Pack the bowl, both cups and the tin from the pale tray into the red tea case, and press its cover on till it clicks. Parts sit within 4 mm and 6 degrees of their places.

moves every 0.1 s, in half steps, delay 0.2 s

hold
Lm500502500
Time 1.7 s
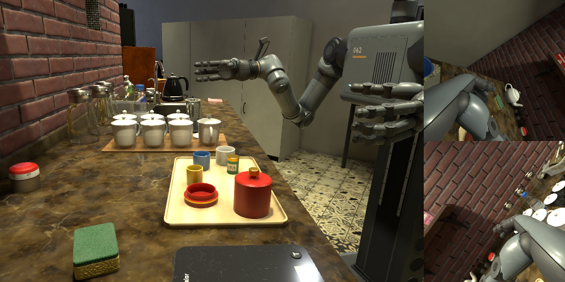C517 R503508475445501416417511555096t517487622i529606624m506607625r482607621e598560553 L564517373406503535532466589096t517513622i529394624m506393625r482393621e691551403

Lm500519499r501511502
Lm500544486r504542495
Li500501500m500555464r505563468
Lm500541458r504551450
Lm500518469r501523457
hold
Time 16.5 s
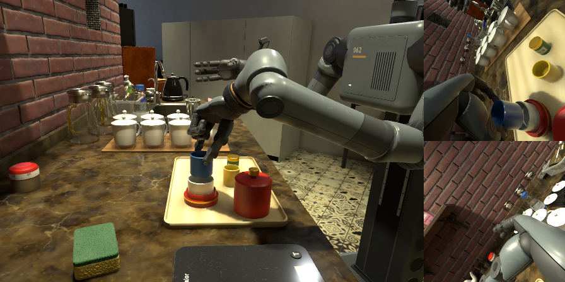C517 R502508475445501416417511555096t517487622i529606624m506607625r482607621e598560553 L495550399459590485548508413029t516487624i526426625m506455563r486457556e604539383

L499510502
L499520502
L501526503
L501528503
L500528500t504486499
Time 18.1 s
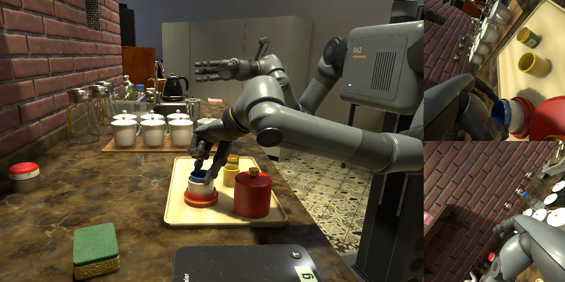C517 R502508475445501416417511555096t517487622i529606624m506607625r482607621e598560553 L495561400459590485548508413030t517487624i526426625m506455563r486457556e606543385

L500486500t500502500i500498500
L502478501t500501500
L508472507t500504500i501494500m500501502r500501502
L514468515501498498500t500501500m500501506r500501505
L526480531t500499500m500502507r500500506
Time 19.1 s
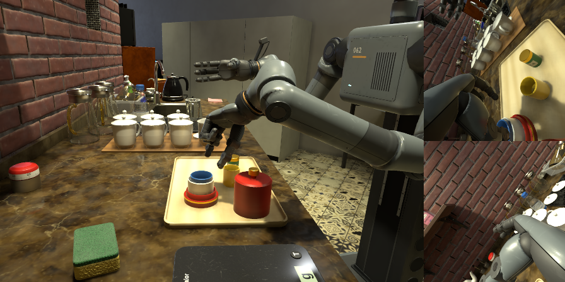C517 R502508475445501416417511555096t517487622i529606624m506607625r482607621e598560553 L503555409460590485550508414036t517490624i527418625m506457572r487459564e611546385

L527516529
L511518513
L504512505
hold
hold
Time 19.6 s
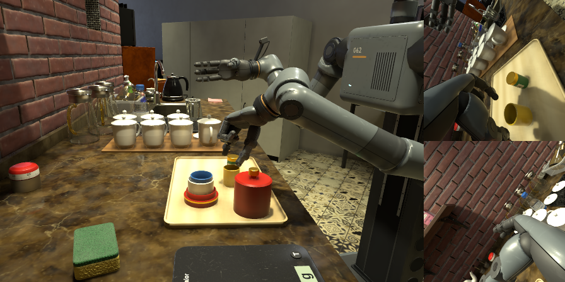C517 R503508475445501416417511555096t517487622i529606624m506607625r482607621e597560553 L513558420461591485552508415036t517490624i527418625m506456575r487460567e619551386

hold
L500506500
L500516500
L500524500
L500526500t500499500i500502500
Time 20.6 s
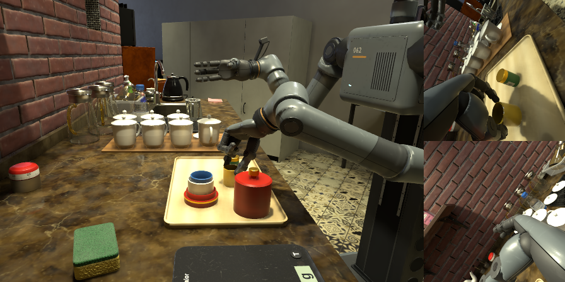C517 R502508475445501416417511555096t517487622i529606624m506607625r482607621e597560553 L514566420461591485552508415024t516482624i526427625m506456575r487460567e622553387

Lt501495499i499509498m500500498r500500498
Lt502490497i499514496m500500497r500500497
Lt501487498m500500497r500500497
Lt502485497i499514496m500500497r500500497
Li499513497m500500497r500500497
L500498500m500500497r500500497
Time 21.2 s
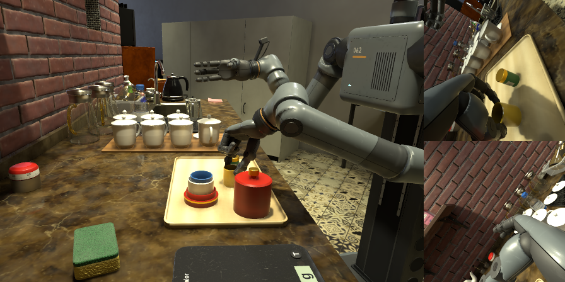C517 R502508475445501416417511555096t517487622i529606624m506607625r482607621e597560553 L513566420461591485552508415023t516482623i526430625m506456572r487460564e622553387

L500488500t502486498m500500497r500500497
L500474500
L498458499500498500500i499514496m500500497r500499497
L498446496500496500500
L492442491500496500500t503486498m500500497
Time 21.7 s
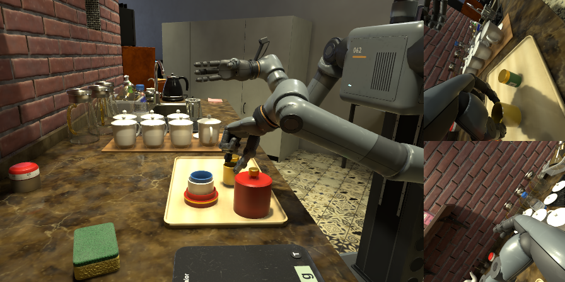C517 R502508475445501416417511555096t517487622i529606624m506607625r482607621e597560553 L513563420461591485552508415022t515482623i526430625m506456567r487460559e621553387

L484450484500496500500m500499498r500499499
L476460474
L467470465500498500500
L460480454500496500500
L452488447500494500500
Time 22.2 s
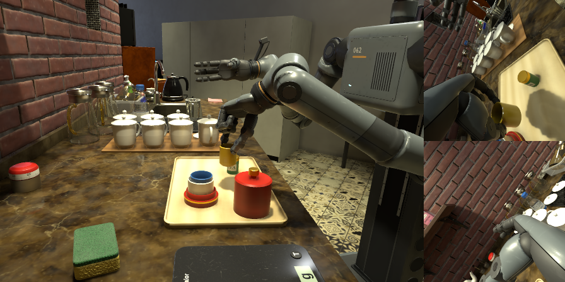C517 R502508475445501416417511555096t517487622i529606624m506607625r482607621e597560553 L510550417461591484554509416023t516482623i526430625m506455564r487458557e614547384

L450492443499494502500e467476502
L452494447499496502500
L466502462
L482508480
L492506493
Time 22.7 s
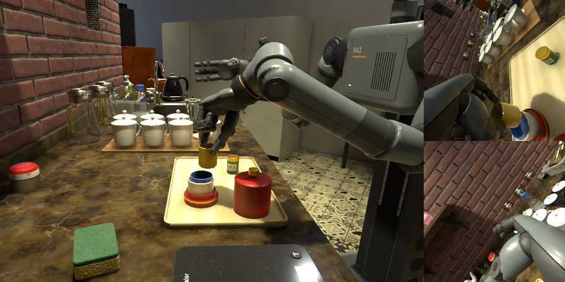C517 R502508475445501416417511555096t517487622i529606624m506607625r482607621e598560553 L497546402462591483558509419023t516482623i526430625m506455564r487458557e605540384

L500502500500498500500
hold
hold
L500504500
L500512500
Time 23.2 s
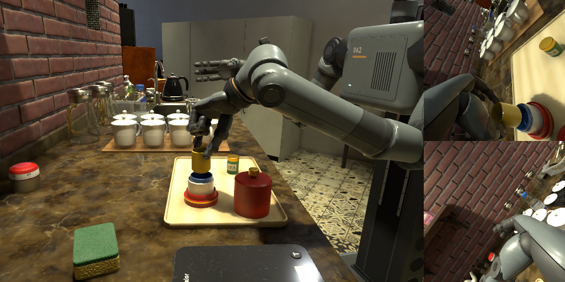C517 R502508475445501416417511555096t517487622i529606624m506607625r482607621e598560553 L495548400462591482559509419023t516482623i526430625m506455564r487458557e604539384

L500520500
L500526500
L500528500
L502528501
L502526501
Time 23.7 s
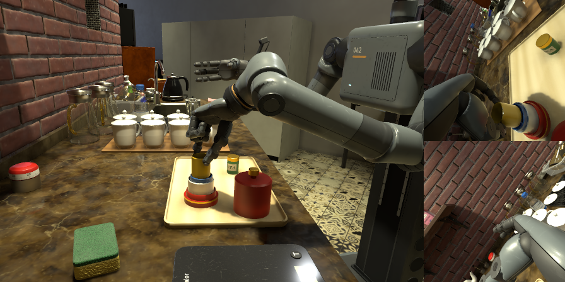C517 R502508475445501416417511555096t517487622i529606624m506607625r482607621e598560553 L495552400462591482559509419023t516482623i526430625m506455564r487458557e605541384

L500522500
L501516498
L501512498
L500506500
hold
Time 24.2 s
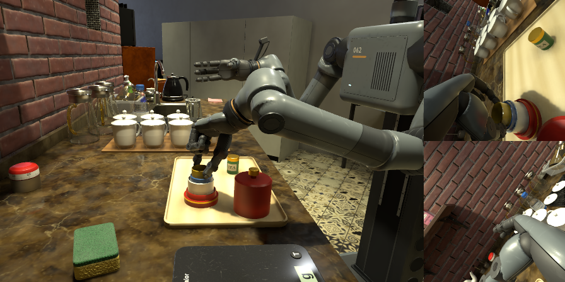C517 R502508475445501416417511555096t517487622i529606624m506607625r482607621e598560553 L495558400462591482559509419023t516482623i526430625m506455564r487458557e607543385

hold
Lt503489499i499510498r500499500
L500498500t501496500i500504500
L500496500t500501500i500499500r500501500
L500494500t499500500r500501500
L502486501t500501500
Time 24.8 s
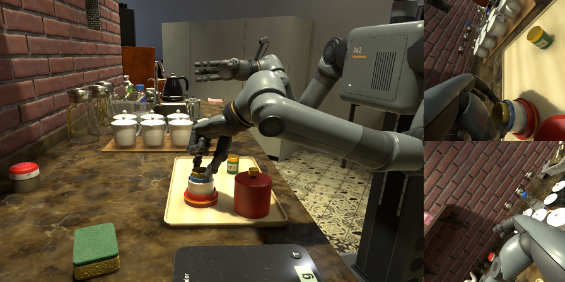C517 R502508475445501416417511555096t517487622i529606624m506607625r482607621e598560553 L495559400462591482559509419023t516482624i526430625m506455564r486458557e607543385

L503476502t500501500i500499500
L508470514500502500500t500504500i500496500
L515470530t501504500i501493500m500501505r500501504
L527484550500504500500t501501500m500502507r500501505
L536500569500506500500m500501507r500500507e519526515
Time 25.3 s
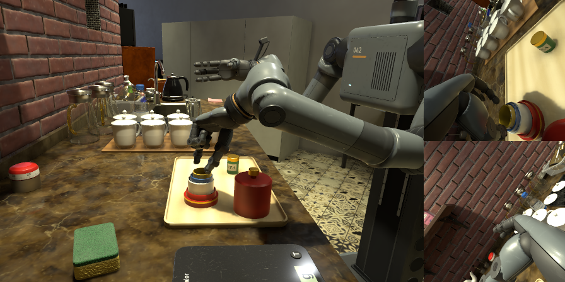C517 R502508475445501416417511555096t517487622i529606624m506607625r482607621e598560553 L495555401462591482558509419027t516485624i526427625m506455564r487458557e606542384

L542508582502506501500m500500506r500500506
L545506586502506501500m500500504
L547508590501508498500m500500503
L547508587501508498500r500500501
L540510579502506501500
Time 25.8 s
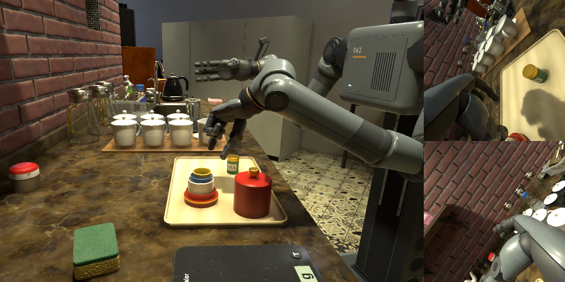C517 R502508475445501416417511555096t517487622i529606624m506607625r482607621e597560553 L505554420460591485554509416030t516486624i526422625m506456573r487459565e611548388

L534512566502504501500
L523516544
L511518520501502498500
L503512506
hold
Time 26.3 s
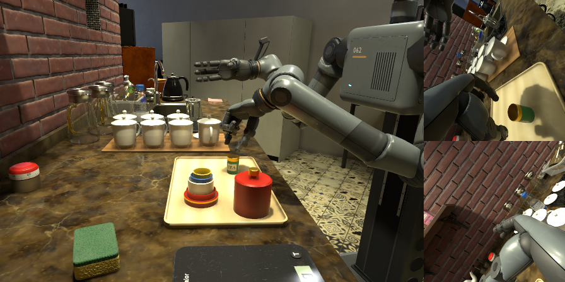C517 R503508475445501416417511555096t517487622i529606624m506607625r482607621e597560553 L516557439460591487550510414030t516486624i526422625m506456575r487459566e616553392

hold
hold
L501508498
L501516498
L501524498
L500528500t501497500i500503500
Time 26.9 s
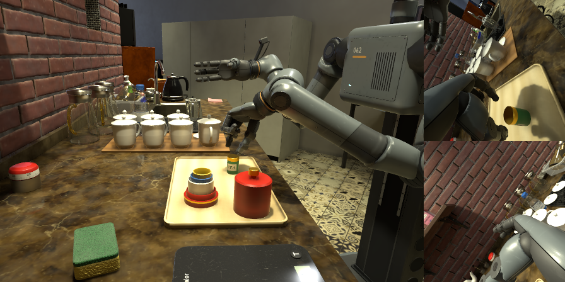C517 R502508475445501416417511555096t517487622i529606624m506607625r482607621e597560553 L516558440460591488550510414030t516486624i526422625m506456575r487459566e617554393

L500524500t500491500i499508500
L500516500t500488500i499512500
L500508500t500489500i499512500
Lt500491500i499506500
Lt501498499i500503499
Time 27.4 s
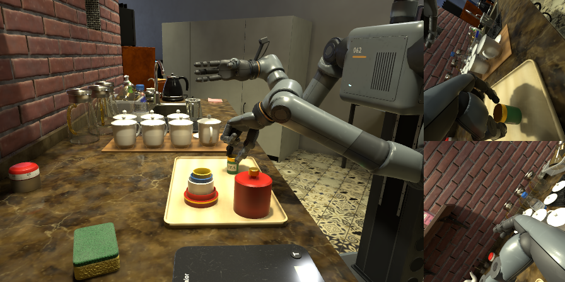C517 R502508475445501416417511555096t517487622i529606624m506607625r482607621e597560553 L516565440460591488550510414019t517479624i526429625m506456575r487459566e619555393

Lt501494498i499508497m500500498r500500498
Lt502489497i499513496m500500497r500500497
Lt502487497m500500497
Lt502486497i499513497m500500497r500500497
Lm500500497r500500497
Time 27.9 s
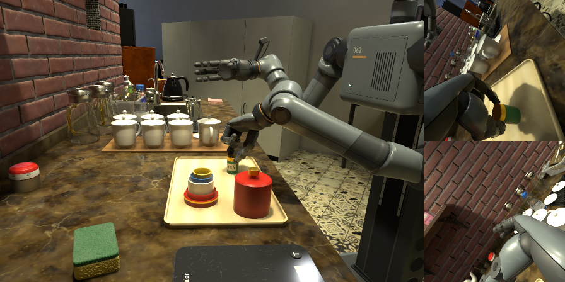C517 R502508475445501416417511555096t517487622i529606624m506607625r482607621e597560553 L516566440460591488550510414016t516477624i525433625m506456573r487459565e620555393

L500496500t503487497m500500497
L500486500i499513496m500500497r500500497
L498474496
L490460478500498500500m500500497r500499497
L478452457500496500500
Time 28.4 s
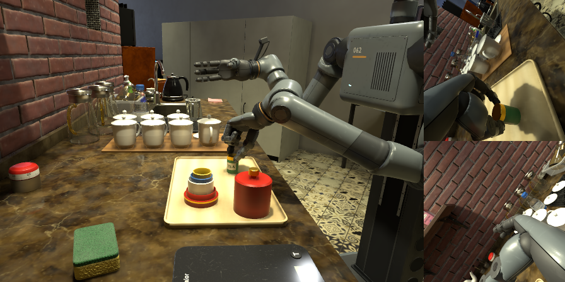C517 R502508475445501416417511555096t517487622i529606624m506607625r482607621e597560553 L516564440460591488550510414015t516476623i525433625m506456568r487459560e619555393

L465454436500494500500m500500497r500499498
L458456420500494500500
L454456411500492500500
L454456411500492500500m500499499r500499499
L456456412499492502500e468464484
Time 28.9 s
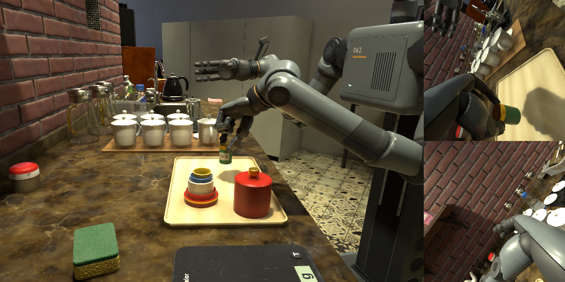C517 R502508475445501416417511555096t517487622i529606624m506607625r482607621e597560553 L509552426461591486553510416015t516476623i525433625m506456564r487458557e612549388

L458460418497492501500e469464486
L466474432498494499500
L473490447500496500500
L483510469
L494520487499498502500
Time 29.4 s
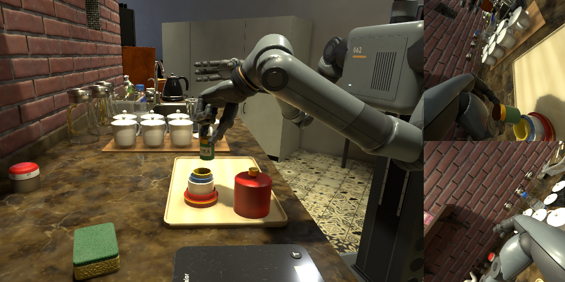C517 R502508475445501416417511555096t517487622i529606624m506607625r482607621e598560553 L498542405462591483558510419016t516476623i525433625m506455563r486457556e604539384

L499516497
hold
hold
hold
L502506501
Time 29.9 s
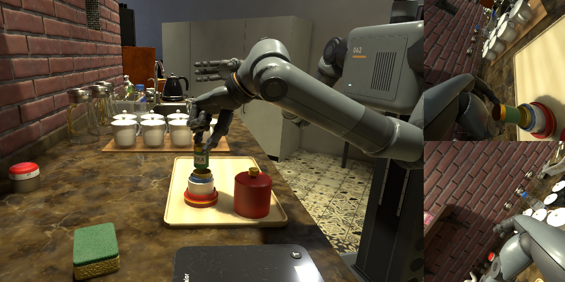C517 R502508475445501416417511555096t517487622i529606624m506607625r482607621e598560553 L495545399462591483560510420016t516476623i525433625m506455563r486457556e604539383

L502512501
L500520500
L500526500
L500530500t504486497
L500530500
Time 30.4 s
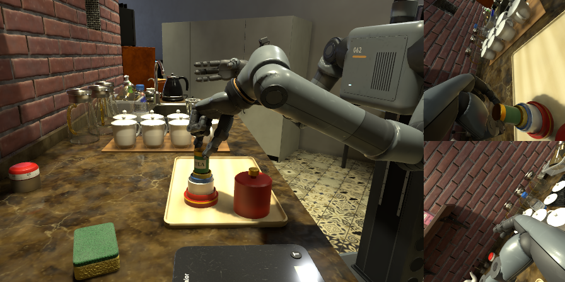C517 R502508475445501416417511555096t517487622i529606624m506607625r482607621e598560553 L495548399462591483560510420016t516476623i525433625m506455563r486457556e605540384

L502528501
L502524501
L500518500
L500512500
L500506500
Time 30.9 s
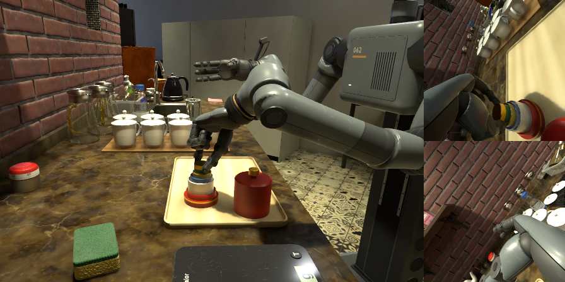C517 R502508475445501416417511555096t517487622i529606624m506607625r482607621e598560553 L495555399462591483560510420016t516477623i525433625m506455563r486457556e607543385

hold
hold
Lt501493499i499507498
L500498500t500499500i500501500
L500496500t500501500i500499500
L500494500t500502500i500499500
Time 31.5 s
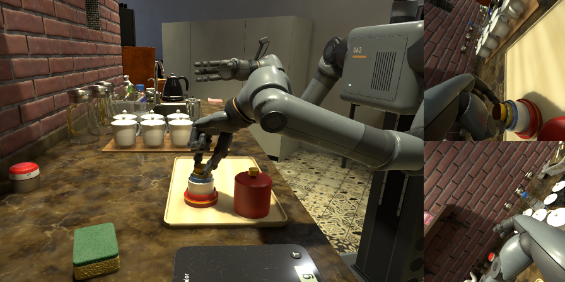C517 R502508475445501416417511555096t517487622i529606624m506607625r482607621e598560553 L495557399462591483560510420016t516477623i525433625m506455563r486457556e607543385

L500488500t500502500i500498500
L503478499t501499500i500501500
L511468497500498500500t500501500i500498500m500500501r500500501
L523464492502494501500t501500500i500498500m500501505r500502504
L543470486502492501500m500500506r500503506e528512488
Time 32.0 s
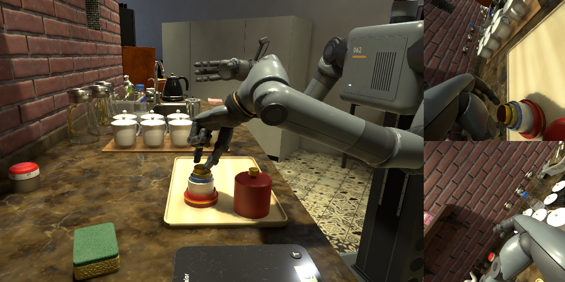C517 R502508475445501416417511555096t517487622i529606624m506607625r482607621e598560553 L495553399462591482560510420019t516479624i526431625m506455563r486457556e607542384

L561480478503490499500m500500506r500502507
L575482474502488501500m500500506r500500506
L582484471502488501500m500501505r500500504
L575490474503490499500
L563496479503492499500m500500502r500500501
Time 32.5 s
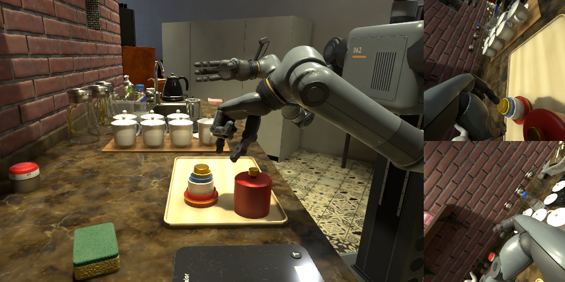C517 R502508475445501416417511554096t517487622i529606624m506607625r482607621e598560553 L511546394462591480567512426020t517479624i526429625m506456572r487460565e617546380

L538506487r500500501
L517512494500498500500
L506510497
hold
hold
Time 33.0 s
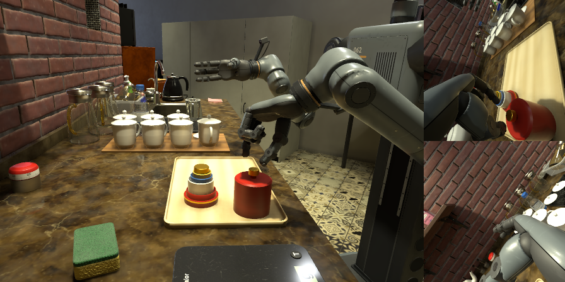C517 R502508475445501416417511555096t517487622i529606624m506607625r482607621e598560553 L523547390463591480571513430020t517479624i526429625m506456575r487460567e630549377

hold
L499508502
L499518502
L500528500
L502532501t500497500i500504500
L502526501t500495500i500506500
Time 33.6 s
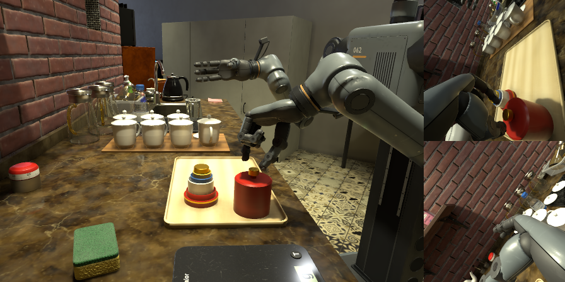C517 R502508475445501416417511555096t517487622i529606624m506607625r482607621e598560553 L523550390463591480571513430020t517479624i526429625m506456575r487460567e631550378

L500516500t500495500i500506500
L500508500t500496500i500506500
Lt500496500i500506500
Lt500496500i500506500
Lt500499500
